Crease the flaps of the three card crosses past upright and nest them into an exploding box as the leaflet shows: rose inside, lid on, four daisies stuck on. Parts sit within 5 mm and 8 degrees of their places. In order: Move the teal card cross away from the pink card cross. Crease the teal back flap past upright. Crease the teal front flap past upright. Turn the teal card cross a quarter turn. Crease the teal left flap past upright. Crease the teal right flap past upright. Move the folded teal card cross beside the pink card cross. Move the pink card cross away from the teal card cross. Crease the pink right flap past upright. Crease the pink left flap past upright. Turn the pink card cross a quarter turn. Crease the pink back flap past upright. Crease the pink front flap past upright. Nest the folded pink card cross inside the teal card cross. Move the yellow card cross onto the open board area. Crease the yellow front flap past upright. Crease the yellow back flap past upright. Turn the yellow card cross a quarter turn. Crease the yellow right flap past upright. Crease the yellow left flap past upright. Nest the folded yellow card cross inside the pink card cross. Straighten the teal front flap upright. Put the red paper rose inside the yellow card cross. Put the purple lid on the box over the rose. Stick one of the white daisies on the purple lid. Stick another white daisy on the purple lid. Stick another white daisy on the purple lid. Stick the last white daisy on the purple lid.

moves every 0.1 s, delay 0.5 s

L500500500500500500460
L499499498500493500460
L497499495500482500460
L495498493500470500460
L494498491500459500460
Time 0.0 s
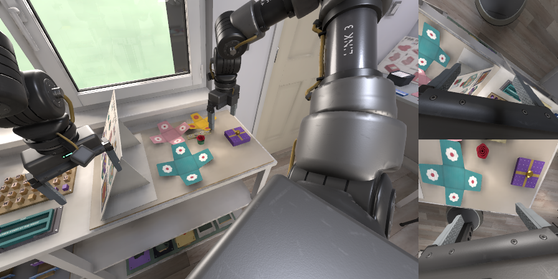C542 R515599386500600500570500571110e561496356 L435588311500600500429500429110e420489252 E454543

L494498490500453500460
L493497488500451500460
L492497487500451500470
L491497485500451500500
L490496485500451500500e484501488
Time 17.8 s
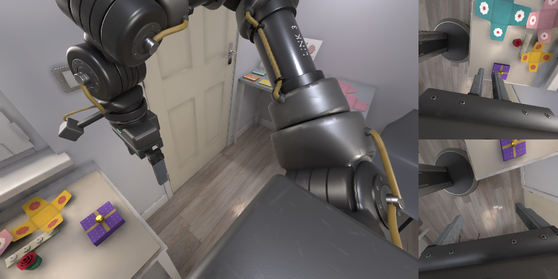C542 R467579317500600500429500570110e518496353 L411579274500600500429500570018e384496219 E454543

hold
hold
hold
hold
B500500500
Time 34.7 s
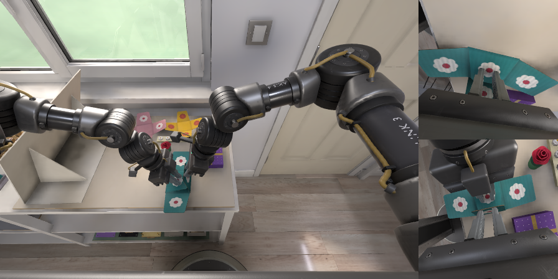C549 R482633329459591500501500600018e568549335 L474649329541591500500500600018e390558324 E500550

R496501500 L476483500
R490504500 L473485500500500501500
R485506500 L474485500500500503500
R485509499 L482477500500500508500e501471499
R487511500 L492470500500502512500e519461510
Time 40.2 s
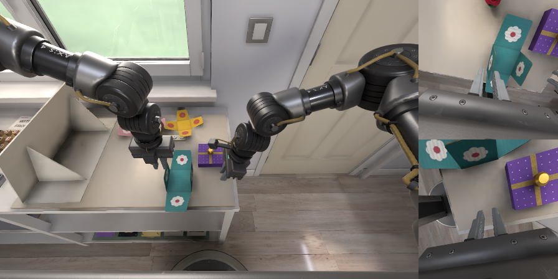C549 R514641329471596500500500600018e590548332 L463624329500600500600500499018e410524327 E500550

L500511500
hold
hold
hold
L500500500500500500470
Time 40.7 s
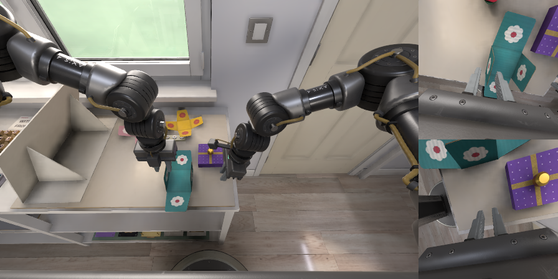C549 R514641329471596500500500600018e590548331 L464631329500600499600500498030e412528329 E500550

hold
hold
hold
hold
hold
hold
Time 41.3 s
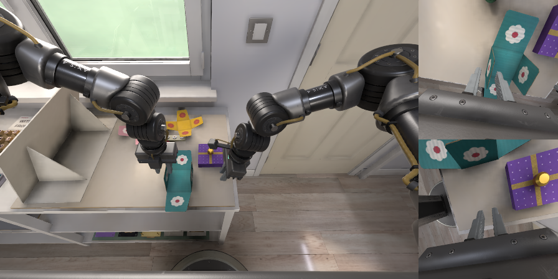C549 R514641329471596500500500600018e590548332 L464633329500600499600500498030e412531330 E500550

hold
L500498499500498500500
L500491495500488500500
L501484491501477500500
L502485488500469500500e502486496
L504490487500467500500e503492499
L505496488500466500500e506497501
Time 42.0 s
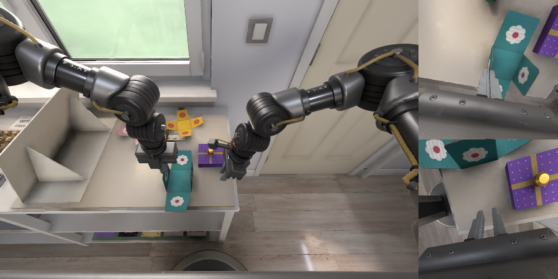C549 R514641329471596500500500600018e590548332 L464633329500600499600500499000e412531330 E500550

L506498490500466500500
L507500490499466500500
L508500490499466500500
L510501491500466500500
L511503493500466500500
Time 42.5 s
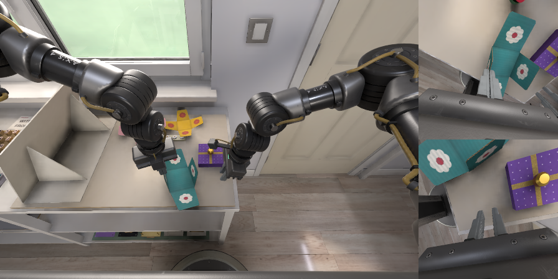C549 R514641329471596500500500600018e590548332 L465627324500600500590500544000e413526329 E500550

L511506495500466500500e516503503
L510508497500469500500
L508511498500474500500
L507513498500480500500
L504509499500489500500
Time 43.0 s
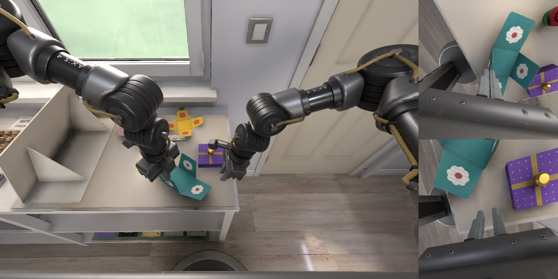C549 R514641329471596500500500600018e590548332 L470627319500600500547500588000e418528331 E500550

L502503500500496500500
L500500500
hold
L500500500500500500518
L500500500
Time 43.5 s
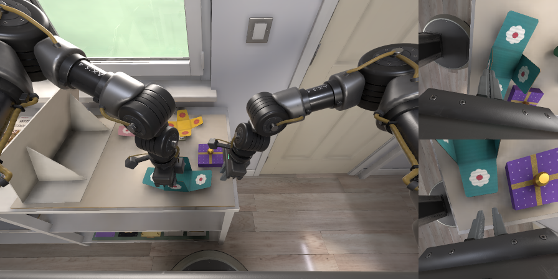C549 R514641329471596500500500600018e590548332 L474631318500600500504500600000e424531332 E500550

hold
hold
hold
hold
R499500500 L500498500
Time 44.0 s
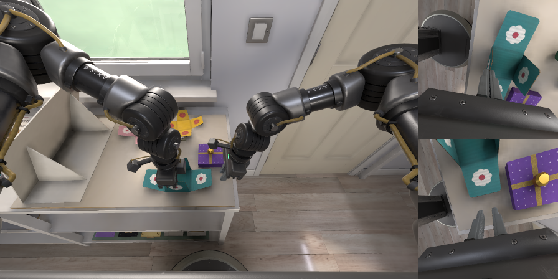C549 R514641329471596500500500600018e590548332 L474632318500600500500500600000e424531333 E500550

R494503500 L499488501500500499500
R488506500 L498479503500500497500
R486507500 L495481509500500492500
R487506501500499500500 L493490513500500487500
R491504500 L493500515500500483500
L495507514500500483500
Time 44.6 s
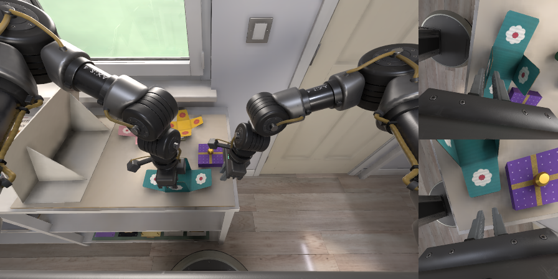C549 R514641329471596500500500600018e590548332 L474632318500600500500500600018e424531333 E500550

L495519513500500485500e455532487
R501499500 L496530511500500487500
L496537509501500490500
L496538508501500492500
L497530505500500494500
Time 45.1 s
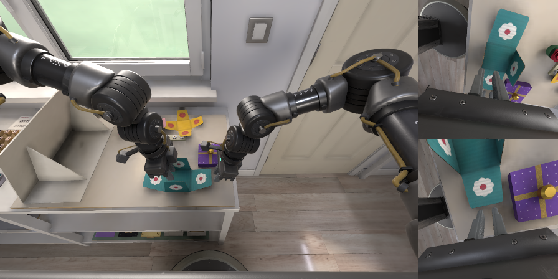C549 R508644329471596499499500600018e584551333 L472626323521598500500500600018e400534326 E500550

L499521502
L500516500
L501514500
L500509500
hold
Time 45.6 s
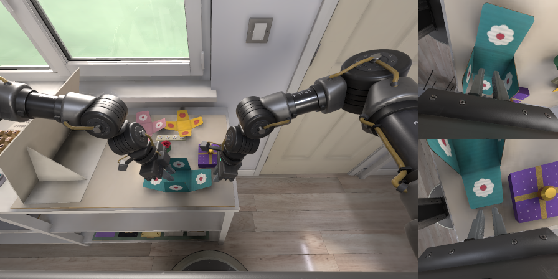C549 R508644329471596500499500600018e584551333 L470643329539592500500500600018e386554321 E500550

hold
hold
hold
hold
R501500502
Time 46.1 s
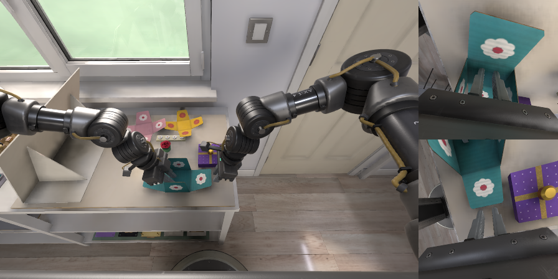C549 R508644329471596500499500600018e584551333 L470649329541591500500500600018e386558322 E500550

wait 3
R498506500
R497511500
R494510500
R492503501
R491492501
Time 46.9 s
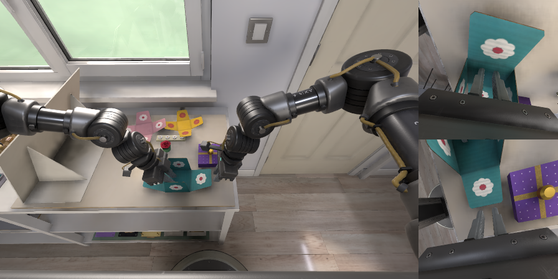C549 R508644329471596500499500600018e584551333 L469649329541591500500500600018e386558322 E500550

R490484500
R486478500500500502500
R481476500500500504500e493483500
R477479501500500505500 Le501500501
R474484500500500506500
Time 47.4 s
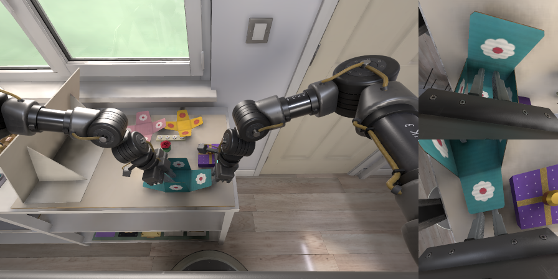C549 R506647329471596499499500600018e582554334 L469649329541591500500500600018e386558321 E500550

R473490500500500506500
R474494500500500505500
R476495500500500503500
R478494500
R478495500
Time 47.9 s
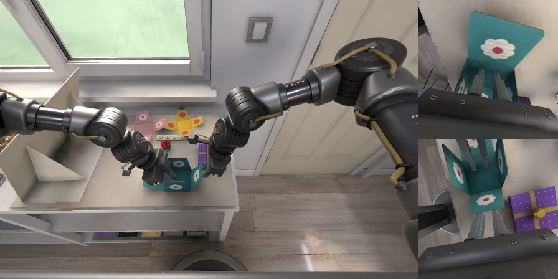C549 R495635329464593500499500600018e576546334 L470648329541591500500500600018e386557322 E500550

R478497501 L499503500
R482500500 L499502500
R487502500 L497499500500499501500
R488506500 L487491500500499507500
R488510500 L475483500500500512500
